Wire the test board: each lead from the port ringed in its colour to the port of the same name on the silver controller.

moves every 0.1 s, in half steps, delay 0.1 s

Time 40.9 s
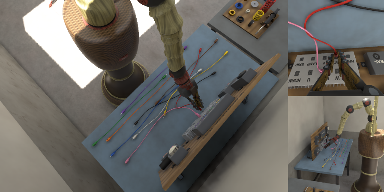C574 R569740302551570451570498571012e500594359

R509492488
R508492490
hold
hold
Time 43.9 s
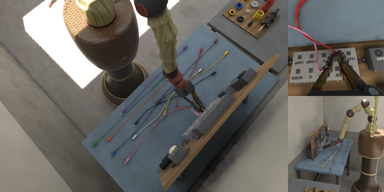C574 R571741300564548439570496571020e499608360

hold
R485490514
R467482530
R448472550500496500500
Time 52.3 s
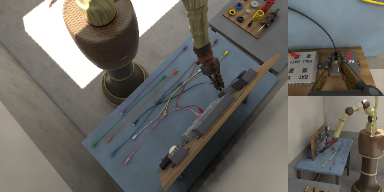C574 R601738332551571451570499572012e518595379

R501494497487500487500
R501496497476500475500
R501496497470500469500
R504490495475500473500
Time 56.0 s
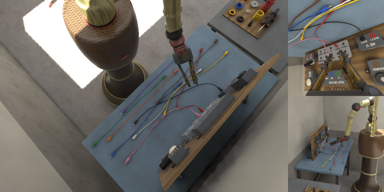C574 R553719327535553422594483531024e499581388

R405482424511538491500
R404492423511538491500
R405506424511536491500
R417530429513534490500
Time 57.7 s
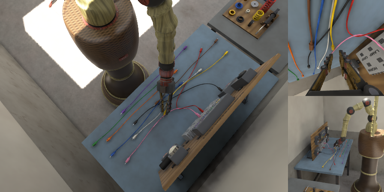C574 R523747298501566425589466471024e500599363

R495496496500518500500
R498496497500514500500
hold
hold
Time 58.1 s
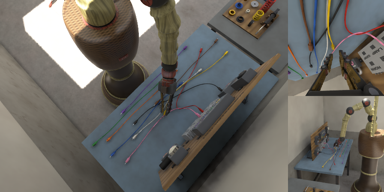C574 R523747297495566425587466464024e502599363

hold
hold
hold
R497496502
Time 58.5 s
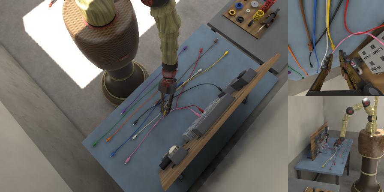C574 R523747297495566425587466464024e502599363

hold
hold
R496496500
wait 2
R499502503503494505500
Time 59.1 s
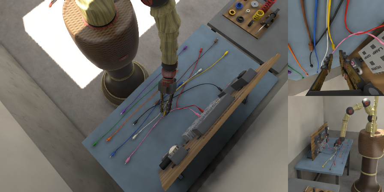C574 R522747297495566425587466464024e502599363

R500506504506486513500
R500510504506482517500
R499508503506484517500
R499504503505490511500
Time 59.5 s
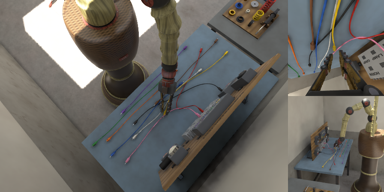C574 R523749298495569427593477472024e503599362

R498500501501496506500
R500510500504500514500
R503522498507500524500
R504522500507500519500
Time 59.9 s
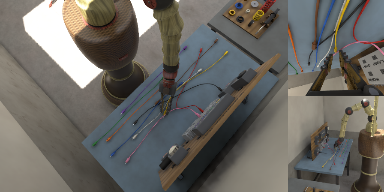C574 R523751298489570429595487473024e507601360

R503514501
R501504502
R504498500500500500500
R508496498
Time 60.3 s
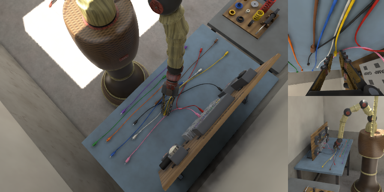C574 R524754298487570430596491473024e510603360

R510496497499500498500
R503498498496500486500
R496500500492500472500
R491502501490500464500
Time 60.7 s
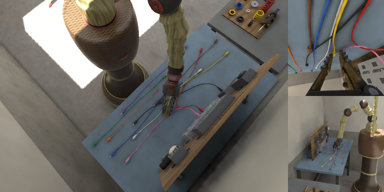C574 R526754297492570429595483473024e507603360

R491502501490498464500
R496502500493498476500
hold
hold
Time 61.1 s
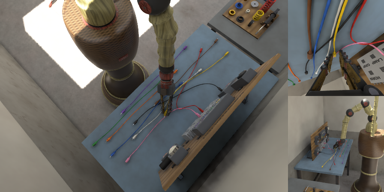C574 R525754297504566425591466475024e502606362

hold
hold
hold
hold
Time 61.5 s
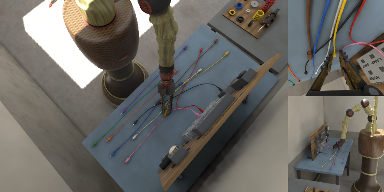C574 R525754298504566425591466475024e502606362

hold
hold
R500496500499512498500
R500496500499522498476
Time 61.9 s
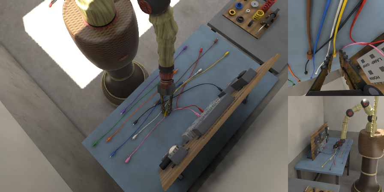C574 R525754297502566425590466473024e502606362

R502502499500520500500
R500506500
R497506502
hold
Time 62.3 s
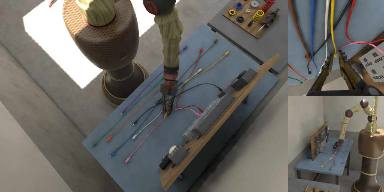C574 R526755297496566425587465465014e506607362

hold
hold
hold
R490484506504494502500
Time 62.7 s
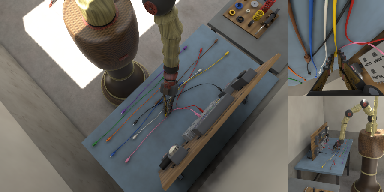C574 R526755297496566425587465465012e506607362

R491460508503486505500
R494440506502476508500
R498434504503468510500
R498436504502462511500
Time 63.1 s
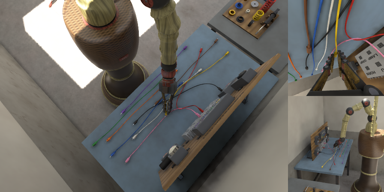C574 R525746298504567426593470478012e500597363

R499436503502460511500
R500436504500460512500e448446506
R503434501500460512500
R505436501500462512500
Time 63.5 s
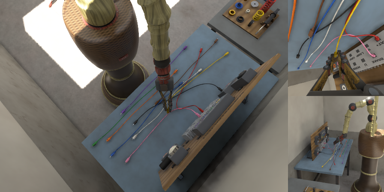C574 R526733299519569430597477505012e490584364

R507438500499462510500
R514440496497460511500
R521444492497460511500
R533456485495460510500
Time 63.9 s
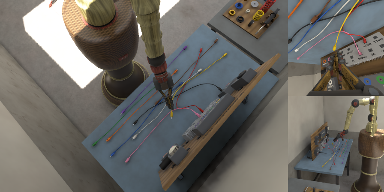C574 R529721298532570436594485532000e481573364

R532474483495470508500
R518492491
R503496498500496500500
hold
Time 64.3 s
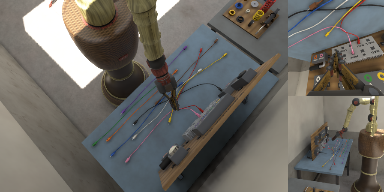C574 R534719296538570440589490544000e480572363

hold
hold
hold
R494506490502514496524
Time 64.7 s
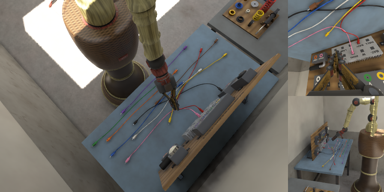C574 R533718296539570440589489544000e479572363

R489516481503528493500
R489528481504536491500
R492534486503536489500
R493538488503536489500
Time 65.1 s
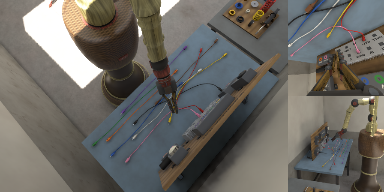C574 R532724293529569434596483524011e485577362

R492538491501536490500
R492536491500536488500
R493536492500534488500
R492538491500534488500
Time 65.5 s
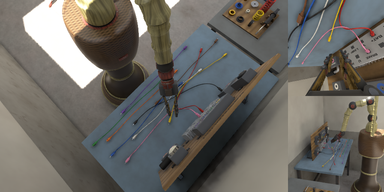C574 R531732290517568429597475500024e492585360

R493538492500536488500
R493538492498536489500
R495538491498534489500
R492542491498528492500
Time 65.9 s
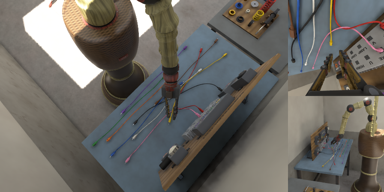C574 R530741289504567426592468477024e500594359

R494538490499520494500
R493524497
R497506499
hold
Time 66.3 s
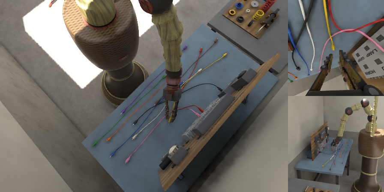C574 R530747287499567425589466469024e502600358

hold
R497496499
R499504498
R500520500500498500500
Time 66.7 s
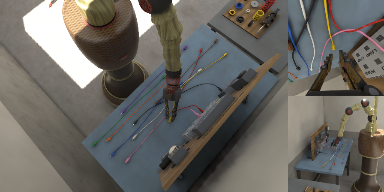C574 R530747287499567425589466469024e503601358

R501530502
R498530501
R498520501
R497516502
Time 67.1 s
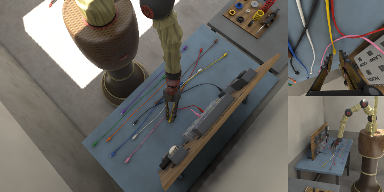C574 R530753287500567425589466469024e504606357

R497510502499500498476
R497506499
hold
R498504501
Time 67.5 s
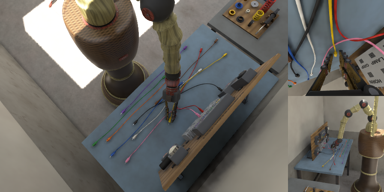C574 R530755287500566425589466470022e504608357

hold
hold
hold
hold
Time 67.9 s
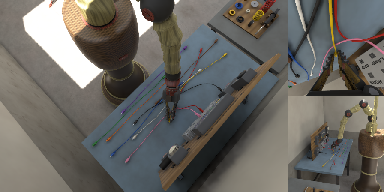C574 R530755287500566425589465470013e504609357

R498482504501494502500
R500462507502488503500
R501448506502476508500
R500446504503468510500
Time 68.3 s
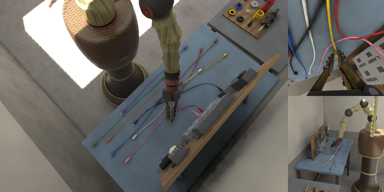C574 R531750288505567426592468477012e502602357

R499448505502464511500
R499450505502464511500
R501452506500462512500
R503452505499462510500
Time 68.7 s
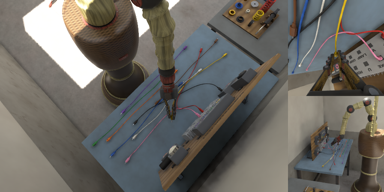C574 R531741289516568429597475498012e496594357

R505450504497462511500e456462505
R503450505497462511500
R505450504497462511500
R507452503497462511500
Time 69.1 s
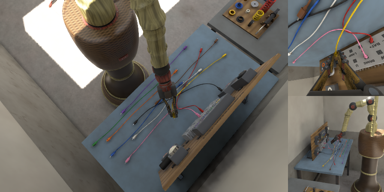C574 R533732290529569434595483524012e487585359

R513454502496462509500
R518458499496462509500
R526466496495462510500
R532476490494462509500
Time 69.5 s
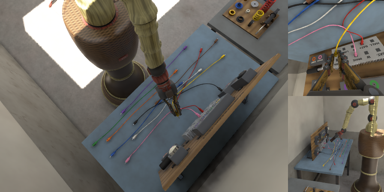C574 R537723290542570442585492552012e480577359

R537492487494462509500
R538506482494464506500
R541518480496474505500
R539524479497486502500
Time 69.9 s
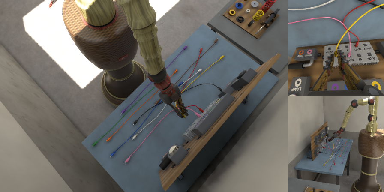C574 R545724287551570450571498570012e480579354

R528516488
hold
hold
hold
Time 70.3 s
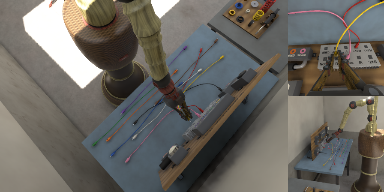C574 R549726285552570451569499572012e482582353

hold
hold
R506496491
R512494486
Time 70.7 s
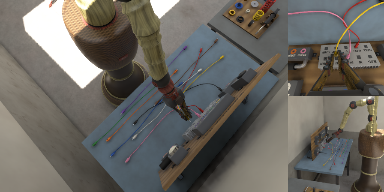C574 R549726285552570451569499572012e482583352

R514494485
R512496488
R510494489
R510492489
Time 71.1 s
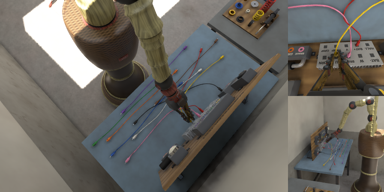C574 R552726282552570451569499572012e484583351

R505494492
hold
hold
R499496498487500487500
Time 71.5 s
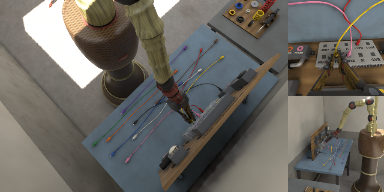C574 R553726281552570451569499572012e484584351

R499496498476500475500
R499496498470500469500e505556490
R500492496475500473500
R505488490485500483500e511532484
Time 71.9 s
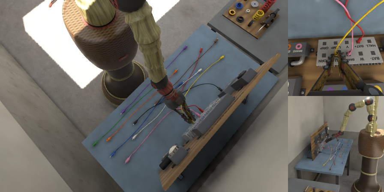C574 R553726281562552441569499572012e484592350

R512486486e510514489
R516486483496502498500e511506491
R516488483e509510495
R515490482e508512493
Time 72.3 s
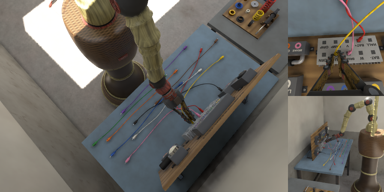C574 R553726281563549440569499572012e485593349

R515492482
R511494487
R505496492
R497496499
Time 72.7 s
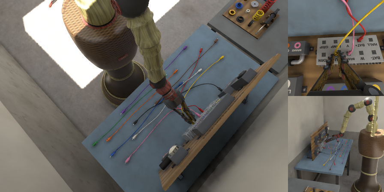C574 R553727281563548439570499572012e485594349

R491496505
R491496505
hold
hold
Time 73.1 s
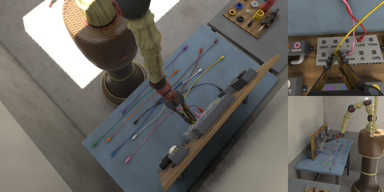C574 R553727281564547439569499572012e485594349

R491496505500500500512
hold
hold
hold
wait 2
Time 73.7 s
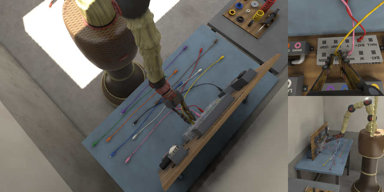C574 R552726281564547439569499572024e485594349

R489494509
R468484529
R448472550502496499500
R438462568503488498500
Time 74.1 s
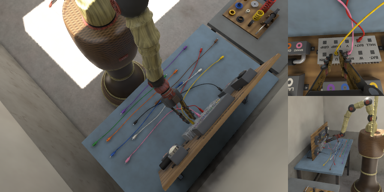C574 R549725285564548439569499572024e482590351

R444456574505478497500
R457452573507468496500
R479458573507460496500
R497468577510458497500
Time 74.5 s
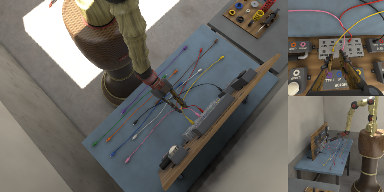C574 R539716299573548452557495582024e472580352

R515484580511458498500
R531500577512456500500
R540512574510456501500
R544520569511456503500
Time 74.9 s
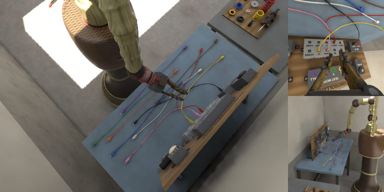C574 R543715314584551478531489594024e472578349

R546522568511458503500
R545524566512458504500
R544524569511458507500
R545524566510458508500
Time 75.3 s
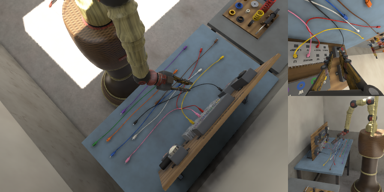C574 R552720327584554506504482598024e478582345

R545524566508458509500
R545524566508458509500
R547524565506458510500
R546528564506458510500
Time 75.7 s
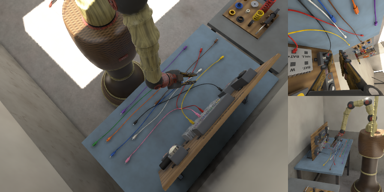C574 R561725341575558532478476595024e489586343

R543532560506460513500
R542536558504460514500
R541540552503460512500
R537550545503460512500
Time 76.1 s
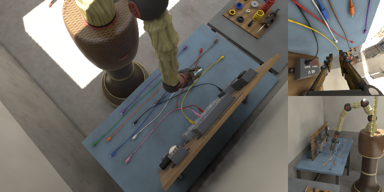C574 R571733352558563552455471584024e502593344

R531556535500464512500
R524560525499472510500
R515546517499484505500
R504522507499494503500
